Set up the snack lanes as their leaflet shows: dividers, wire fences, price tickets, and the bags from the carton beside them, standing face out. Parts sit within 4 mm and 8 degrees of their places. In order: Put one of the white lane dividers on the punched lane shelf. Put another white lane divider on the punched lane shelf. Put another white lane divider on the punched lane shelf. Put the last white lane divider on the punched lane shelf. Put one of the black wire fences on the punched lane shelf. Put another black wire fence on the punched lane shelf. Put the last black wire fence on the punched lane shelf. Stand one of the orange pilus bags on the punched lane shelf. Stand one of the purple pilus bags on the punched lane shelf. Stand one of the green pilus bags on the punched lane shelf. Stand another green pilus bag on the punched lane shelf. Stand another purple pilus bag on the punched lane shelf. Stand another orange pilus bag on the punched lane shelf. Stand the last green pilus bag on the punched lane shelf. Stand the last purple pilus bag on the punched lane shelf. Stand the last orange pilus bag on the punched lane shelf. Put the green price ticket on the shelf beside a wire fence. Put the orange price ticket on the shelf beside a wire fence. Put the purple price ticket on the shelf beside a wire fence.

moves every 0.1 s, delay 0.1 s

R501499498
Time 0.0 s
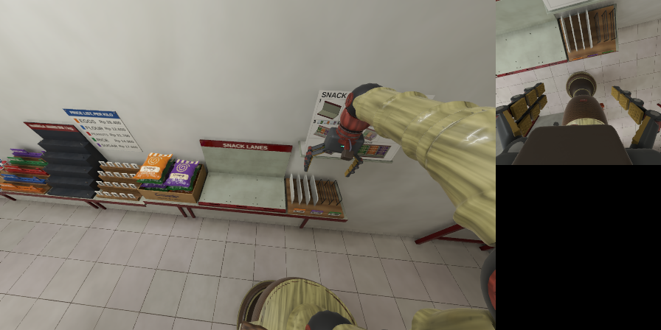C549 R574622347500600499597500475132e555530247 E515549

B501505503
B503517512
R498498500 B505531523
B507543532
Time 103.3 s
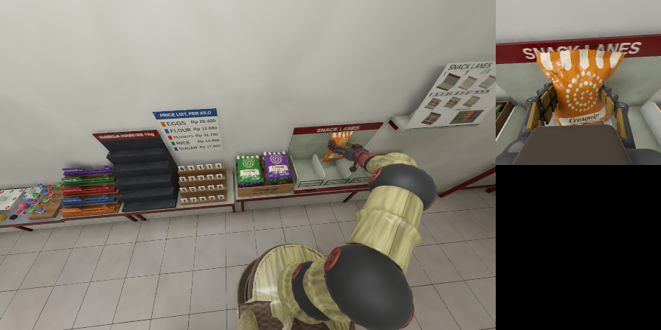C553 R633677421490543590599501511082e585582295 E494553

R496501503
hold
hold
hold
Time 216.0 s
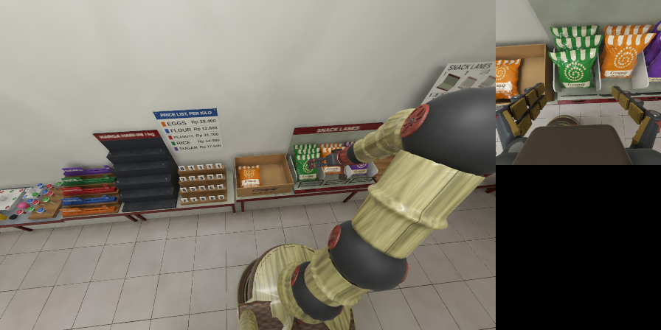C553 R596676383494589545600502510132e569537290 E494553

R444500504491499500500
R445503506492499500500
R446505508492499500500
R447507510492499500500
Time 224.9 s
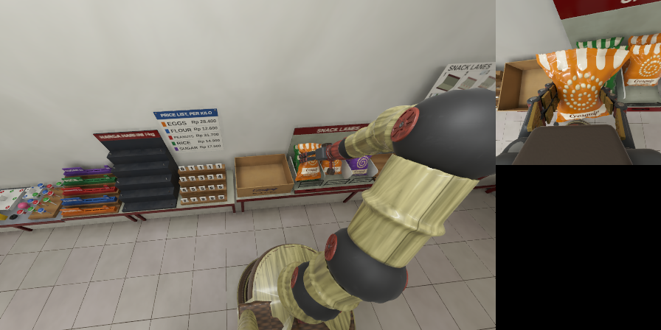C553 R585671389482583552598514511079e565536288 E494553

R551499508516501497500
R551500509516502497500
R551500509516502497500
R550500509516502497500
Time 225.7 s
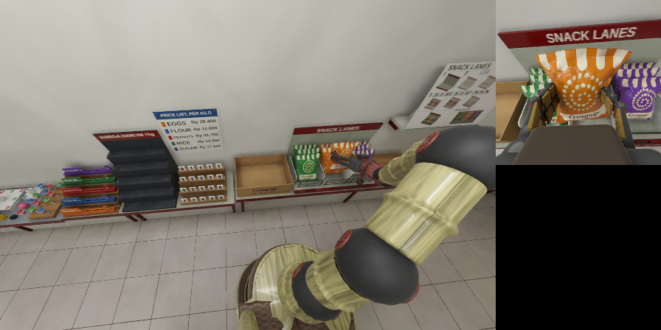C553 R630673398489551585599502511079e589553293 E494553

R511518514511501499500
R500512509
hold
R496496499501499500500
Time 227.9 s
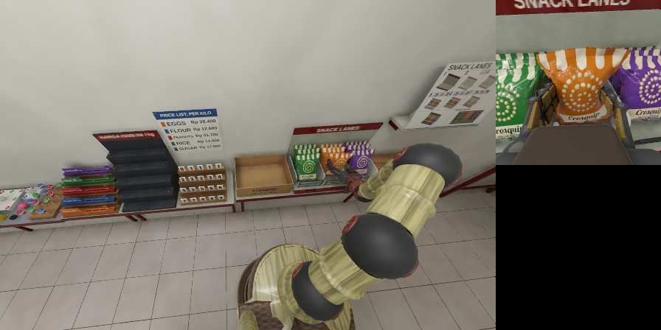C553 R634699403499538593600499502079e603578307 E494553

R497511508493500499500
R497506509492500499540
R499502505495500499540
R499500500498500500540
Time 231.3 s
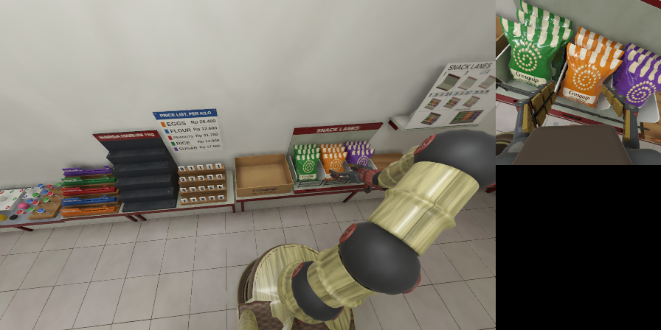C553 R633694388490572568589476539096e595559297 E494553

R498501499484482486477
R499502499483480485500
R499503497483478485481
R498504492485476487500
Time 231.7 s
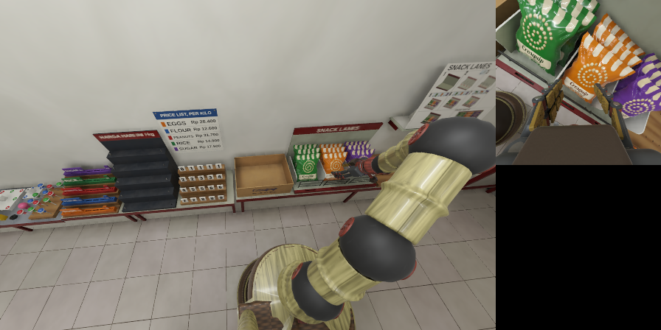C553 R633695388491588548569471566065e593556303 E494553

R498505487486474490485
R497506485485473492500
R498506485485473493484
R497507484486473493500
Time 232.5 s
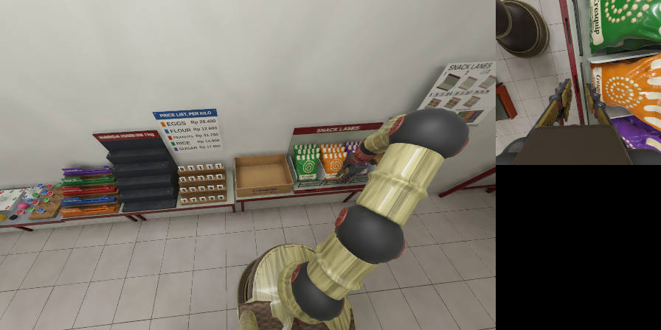C553 R632701378498600503497497600029e590559312 E494553

hold
hold
R499498498
hold
B500497500
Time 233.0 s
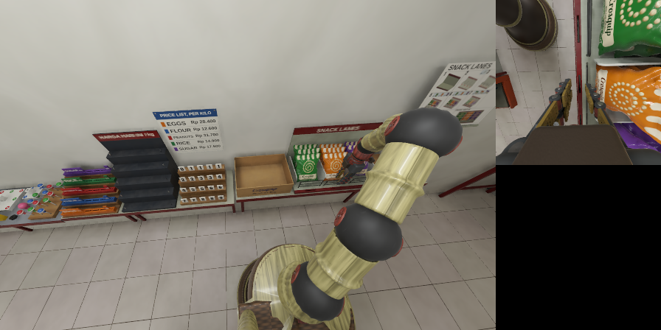C553 R632701376499600499489501599029e590560314 E494553

B500492500
B500486500
B500481500
B500475500
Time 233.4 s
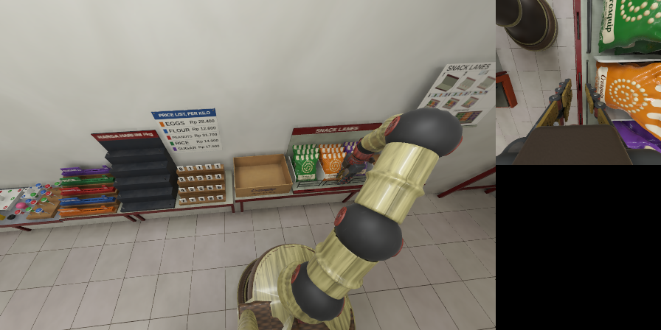C553 R633701376500600499489501599029e591560314 E494553

B500469500
B500464500
B500460500
B500455500
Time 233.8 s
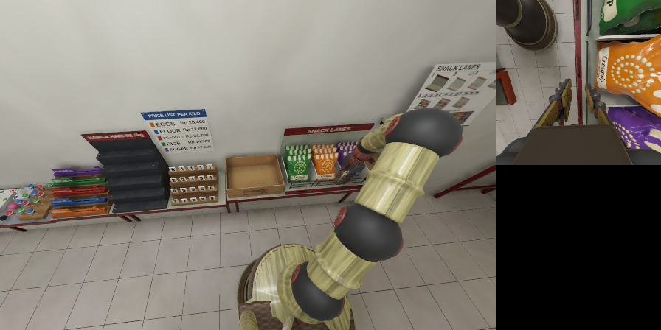C553 R633701376499600499489501599029e591560314 E494553

B500451500
B500448499
B500445499
B500442500
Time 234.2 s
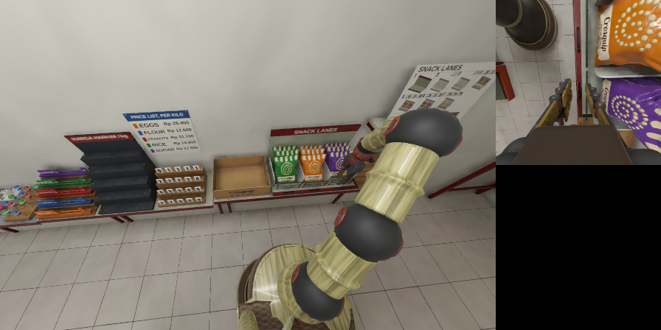C553 R633701376499600499489501599029e590560314 E494553

B500440500
B500439500
B500438500
B500438500
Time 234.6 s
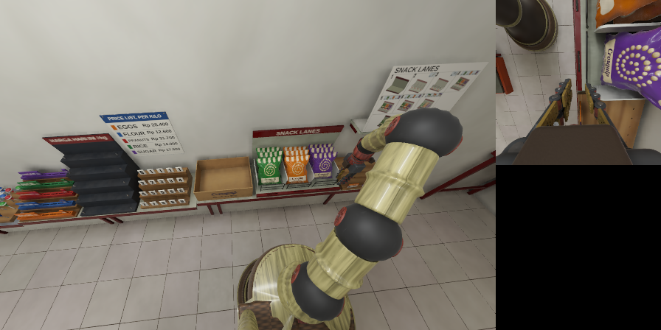C553 R633701376499600499489501599029e590560314 E494553

B500438500
B500439499
B500440499
B500442500
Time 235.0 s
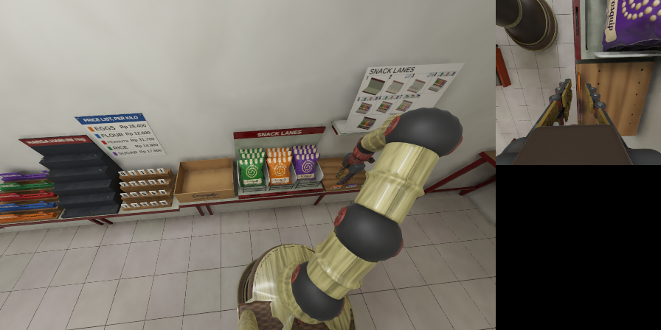C553 R632701376499600499489501599029e590560313 E494553

B500444500
B500447500
B500451500
B500455500
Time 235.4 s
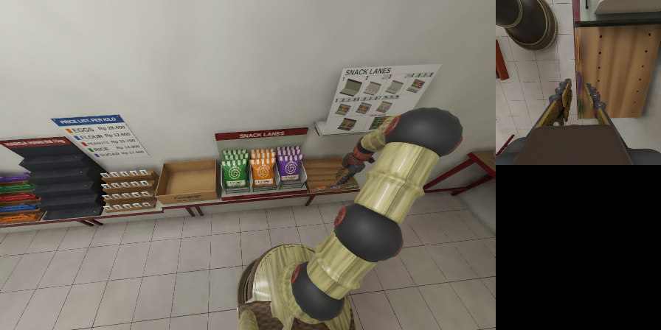C553 R632702376499600499489501599029e589560313 E494553

B500459500
B500464500
B500469500
B500474500
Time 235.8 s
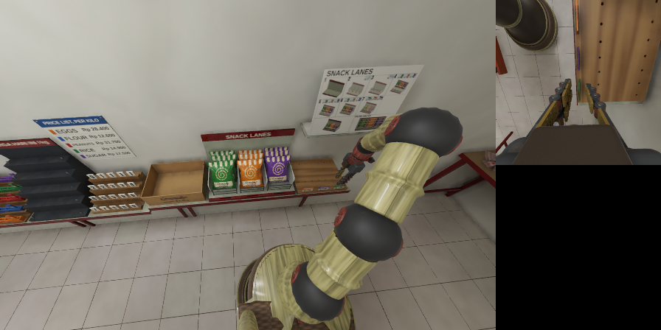C553 R632702376499600499489501599029e589560313 E494553

B500479500
B500485500
B500491500
hold
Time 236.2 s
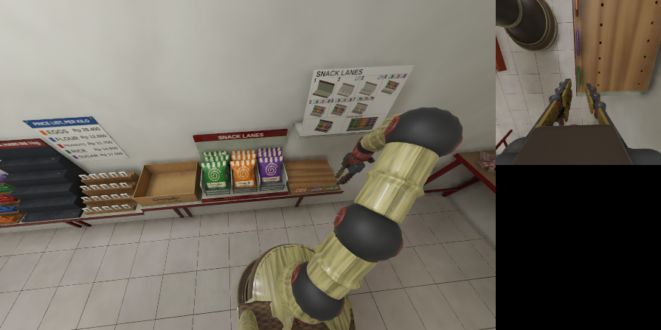C553 R632702376499600499489501599029e589560313 E494553

hold
R499500499
R500511499
R500524500
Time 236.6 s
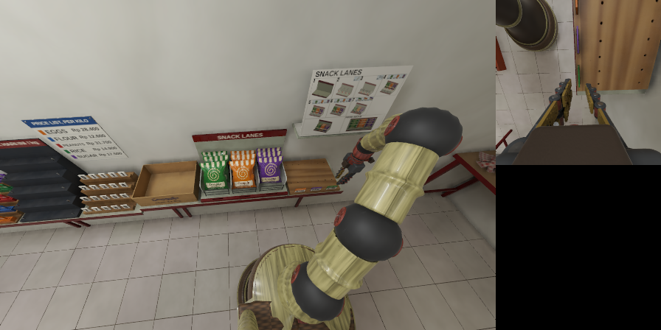C553 R632701376499600499489501599029e590560314 E494553

R499533500501501499500
R497535500
R494530499
R493522498
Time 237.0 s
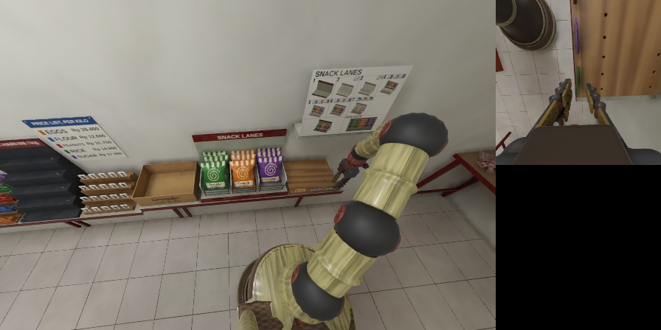C553 R632715377500600499490501599029e593567319 E494553

R496510499
R498502498
hold
R499498499500500500471
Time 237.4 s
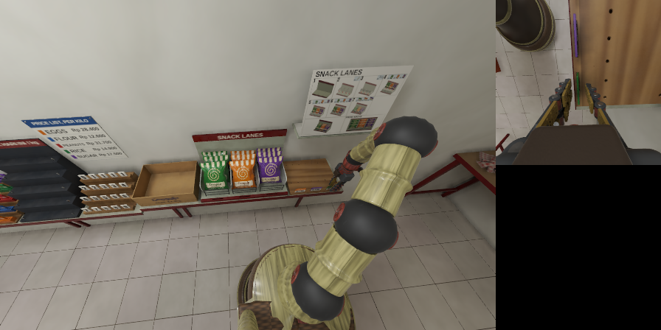C553 R630722376500600499490501599029e594571321 E494553

hold
hold
hold
hold
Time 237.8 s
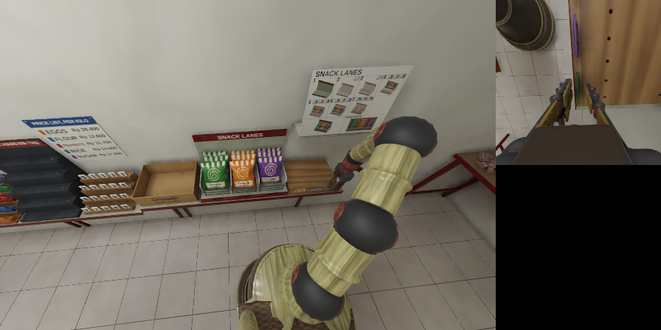C553 R630722377500600499490501599024e594571321 E494553

hold
hold
hold
hold
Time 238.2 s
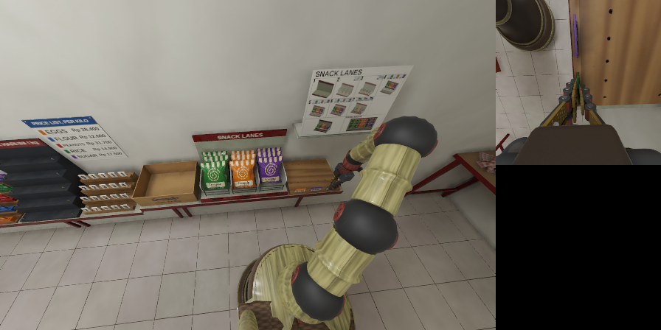C553 R630722377500600499490501599003e594571321 E494553

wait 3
R500498499
R501498499
hold
hold
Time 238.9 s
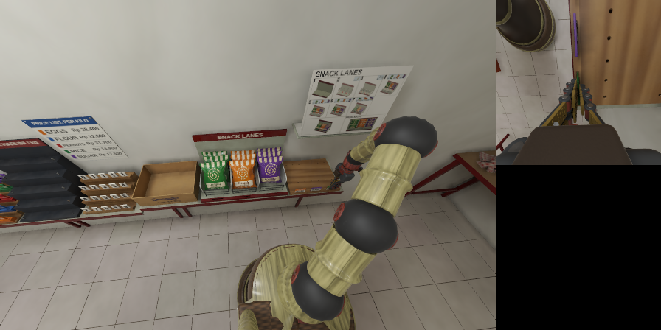C553 R631722377500600499489501599003e594571321 E494553

R500486499
R498474497
R488470489
R475475480
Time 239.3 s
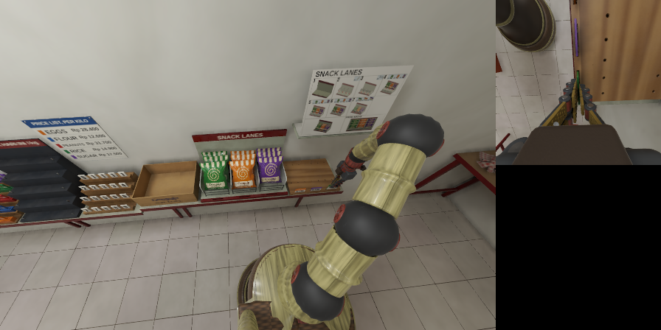C553 R630715375500600500490500599003e592568319 E494553

R463483476
R456490477
R451495484
R448498490
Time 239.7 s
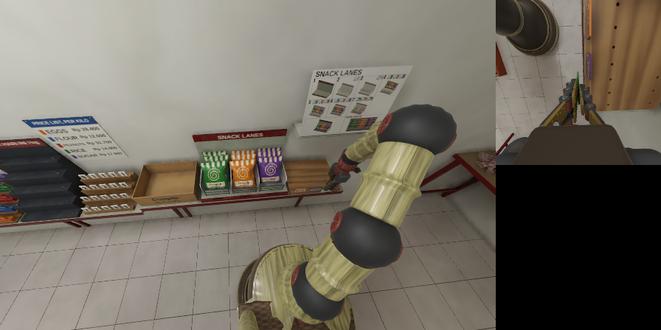C553 R614709367501600500490500599003e583557312 E494553

R447499493
R446499494
R446499494
R447498494
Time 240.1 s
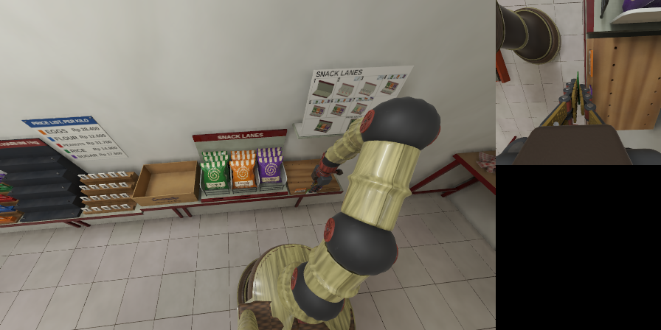C553 R591709364501600499490501599003e572553311 E494553

R446498494
R446499494
R446499494
R446499495
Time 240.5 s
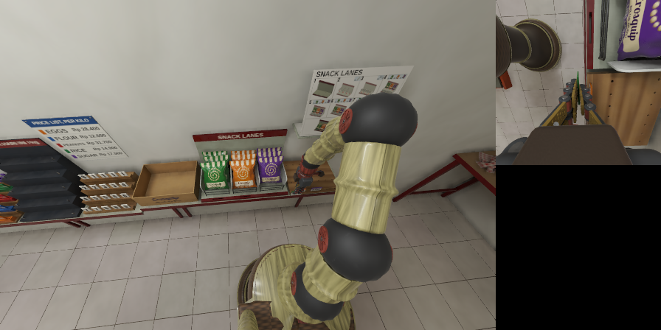C553 R568709361502600499490501599003e560550310 E494553

R447499495
R447499494
R447499494
R447499494
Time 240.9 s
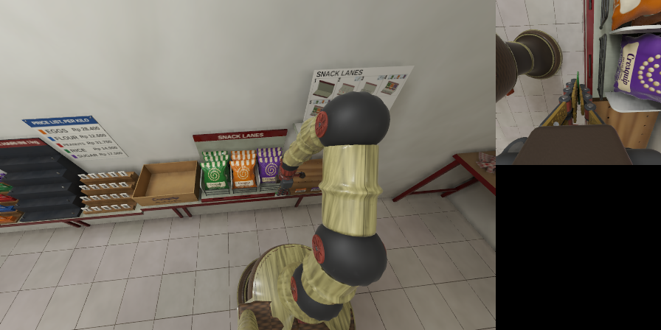C553 R545710359502600499490501599003e548549308 E494553

R447499495
R447498495
R447498494
R447499495500500502500
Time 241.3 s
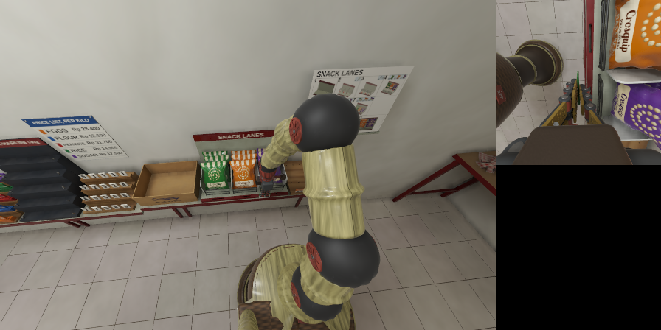C553 R522709357502600500490501599003e535549307 E494553

R447499495
R448499495
R448498495
R447498494
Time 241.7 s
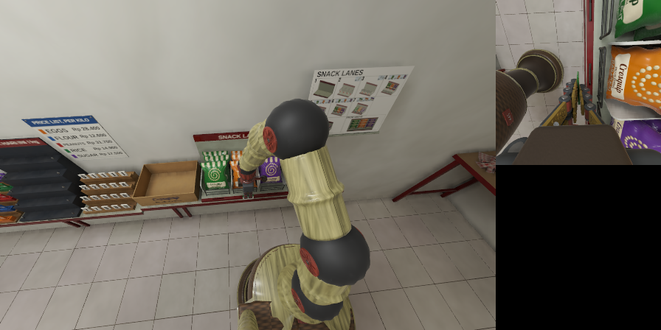C553 R500710355502600500489500599003e524550306 E494553

R447499495
R447499495
R448499496
R451500498
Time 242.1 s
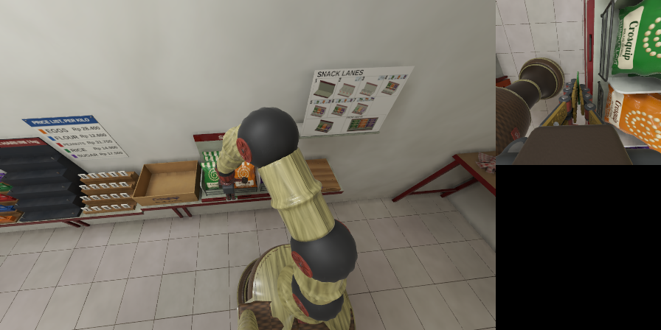C553 R477710352502600500490500599003e512553304 E494553

R459504504
R467507511
R475509515
R482508514
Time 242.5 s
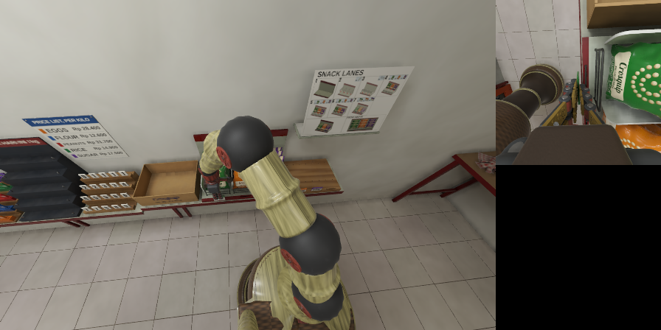C553 R460713355501600499489501599003e502559306 E494553

R491504508
hold
hold
hold
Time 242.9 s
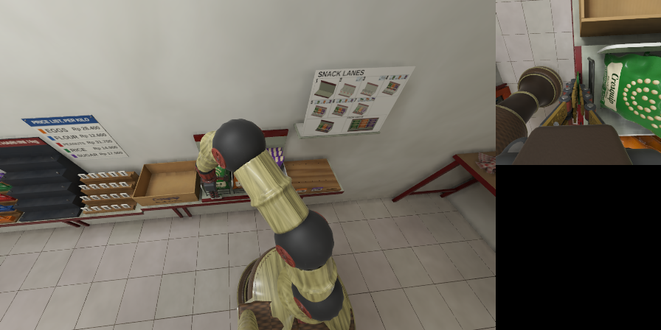C553 R456715358501600500490500599003e499563308 E494553

hold
hold
R502499500
R503499500
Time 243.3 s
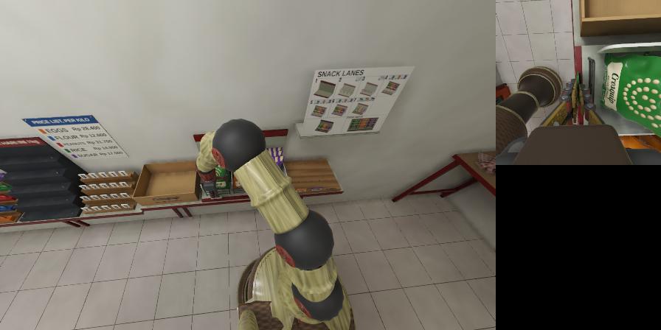C553 R456715358501600500490500599003e499563309 E494553

hold
hold
hold
R501499500
R503500501
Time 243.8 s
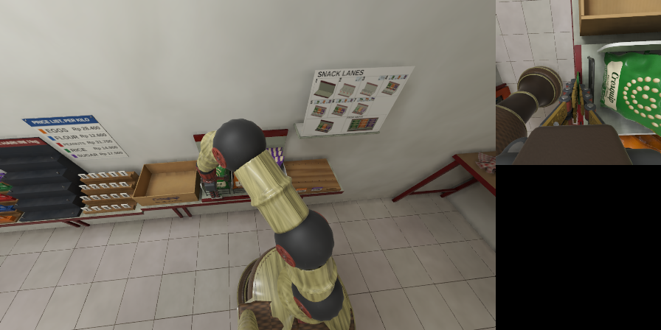C553 R457715359501600500490500599003e499563309 E494553

R505501501
R505502501
R504502500
R502503499
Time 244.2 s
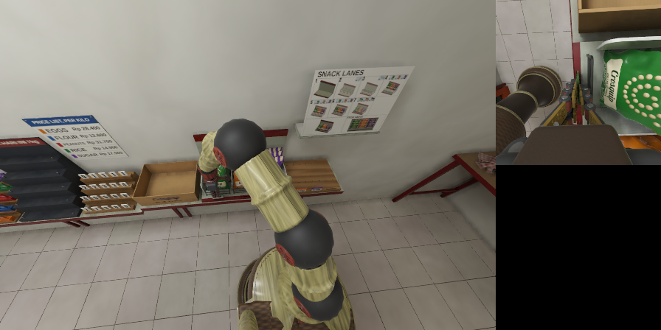C553 R458716359501600500490501599003e499564310 E494553

R501503499
R501503499
R501503499
R501504499
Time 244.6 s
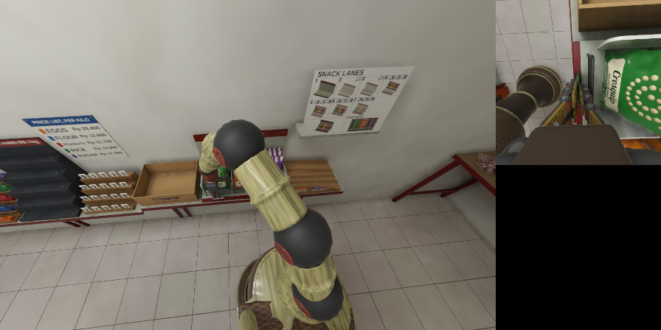C553 R458718359501600500490501599003e499565311 E494553

R501504499
R501503499
R501503499
R501503499
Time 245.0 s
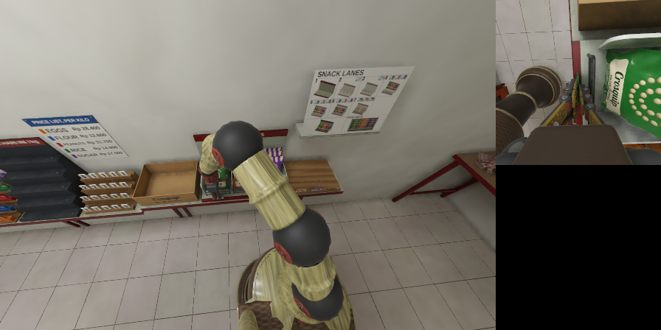C553 R458721359501600500490500599003e498566312 E494553

R501502499
hold
R502500499500499501510
R502499499500499501507
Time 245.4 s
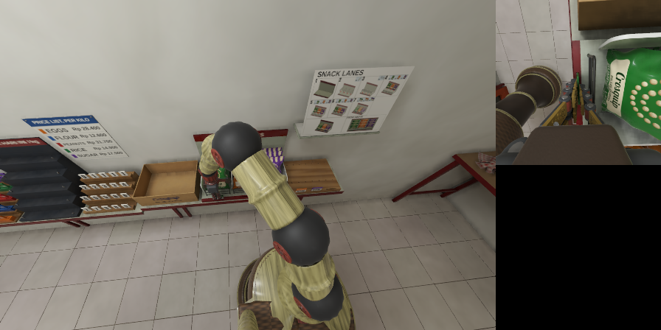C553 R458722360501600500489500599003e497567312 E494553

hold
hold
R501500499
R501499499
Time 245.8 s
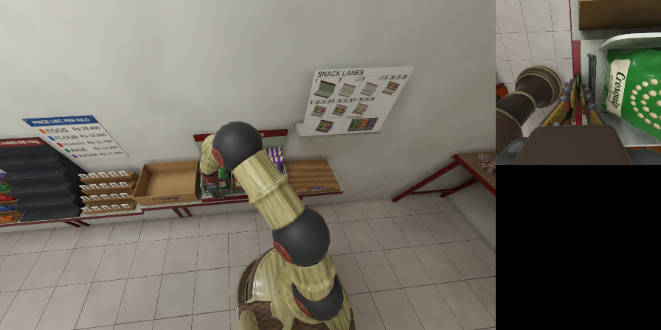C553 R458722360501600499489501599007e498567312 E494553

hold
hold
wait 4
R501498498
hold
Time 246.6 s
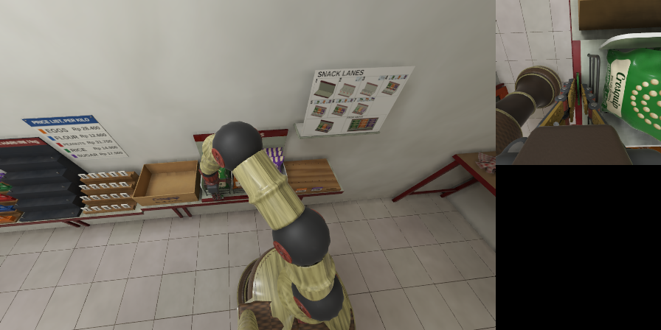C553 R458722359500600500489500599013e498567312 E494553

hold
hold
R502485498
R504472495500500500514
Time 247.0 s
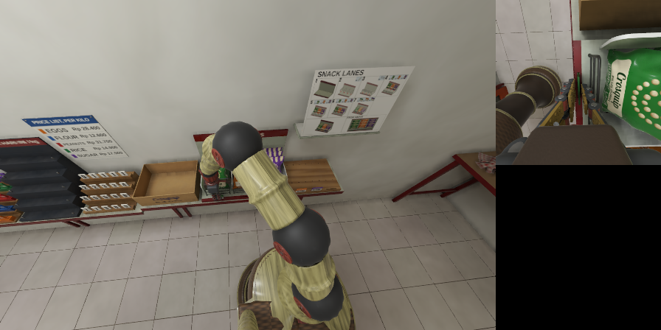C553 R458722359500600500489500599013e498567312 E494553

R515468487
R528473479500500500516
R541482485
R550491496
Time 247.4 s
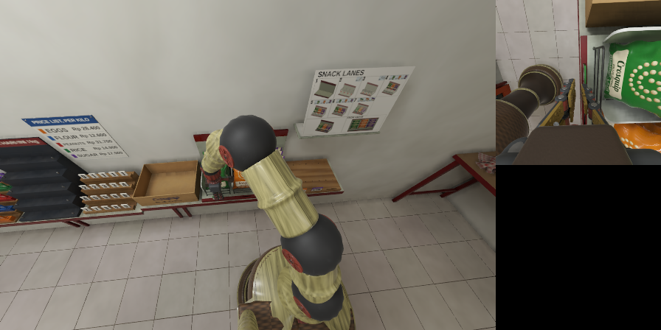C553 R465711354500600500489500599013e505557305 E494553

R554497504
R555499506
R555499505
R555498505500501499500
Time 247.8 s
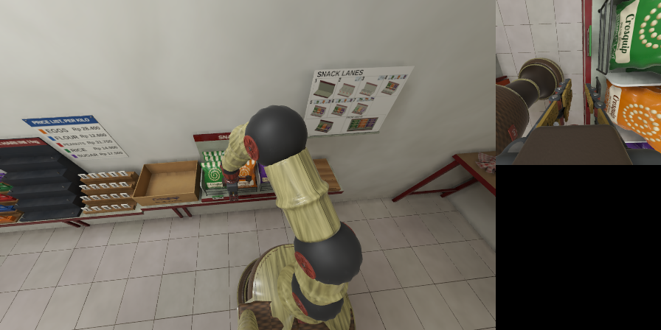C553 R486709355499600500489500599029e517552304 E494553

R555498505
R555499505
R555499505
R554498506
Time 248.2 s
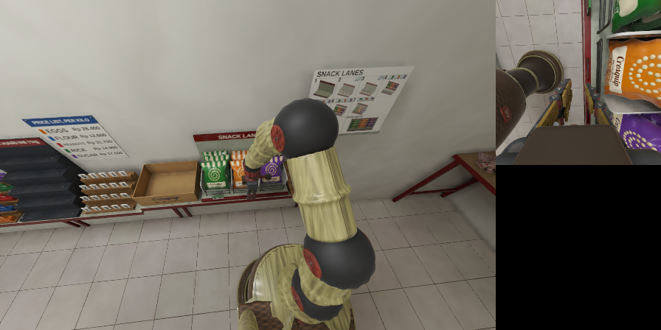C553 R509709357499600499490501599029e529550306 E494553

R555498506
R555499505
R555499505
R555499505
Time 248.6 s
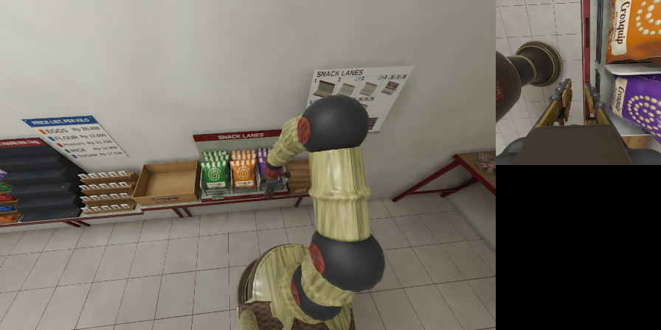C553 R532708360499600499490501599029e541549307 E494553

R555499506
R555499505
R555499505
R555499506
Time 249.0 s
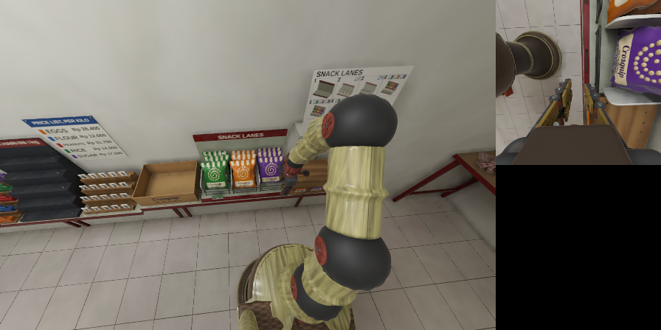C553 R555708362499600499490501599029e552550308 E494553

R554500510500500499500
R551501513
R540502517
R528502519
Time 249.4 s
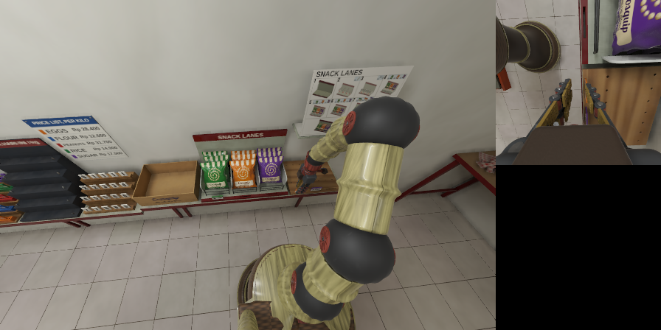C553 R577709367498600499490501599029e564553311 E494553

R514501513
hold
hold
hold
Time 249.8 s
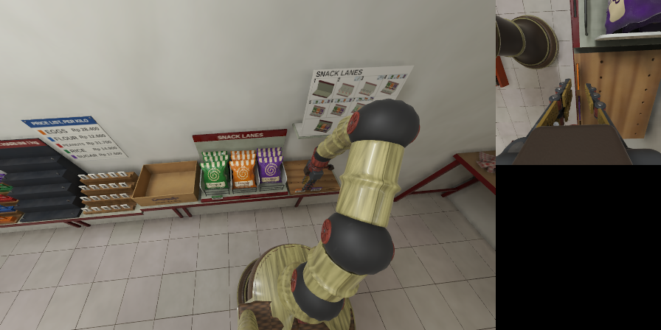C553 R585710372499600499490501599029e567555313 E494553

hold
hold
R499499500
R498499500
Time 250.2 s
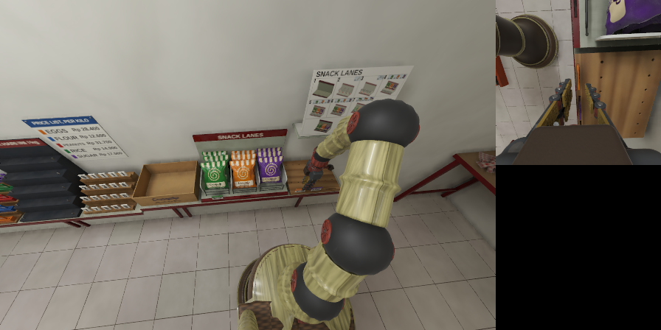C553 R585710372499600499490501599029e567555314 E494553

hold
hold
hold
R497511498
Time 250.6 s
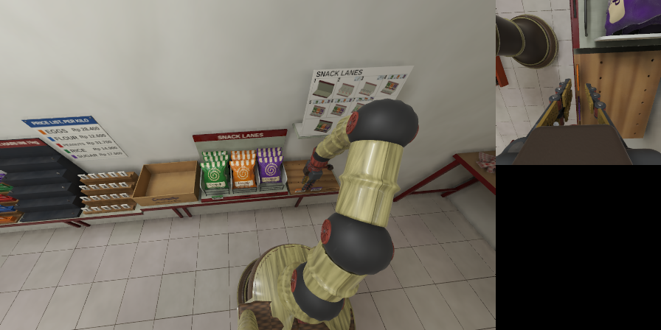C553 R585710372499600499490501599029e567556314 E494553

R494523497501500499500
R493526497
R493520499
R495511498
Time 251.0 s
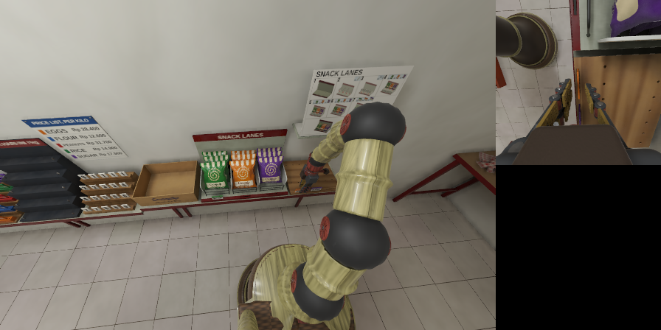C553 R583719372500600500490500599029e567560318 E494553

hold
hold
R500498499500500500471
hold
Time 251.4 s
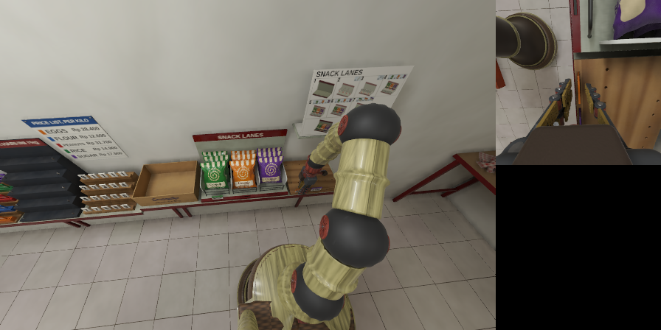C553 R582721371500600500490500599029e567562320 E494553

hold
hold
hold
R499498498
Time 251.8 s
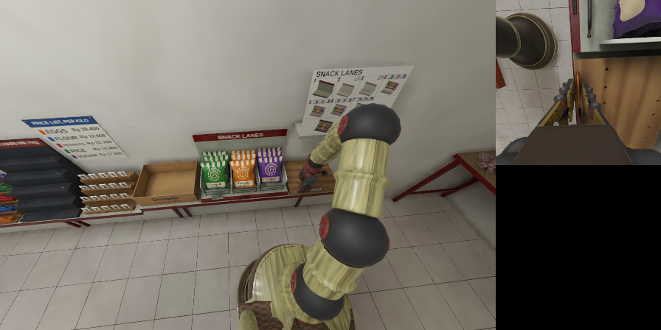C553 R582722371500600500490500599012e567562320 E494553

hold
hold
hold
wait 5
R500485498
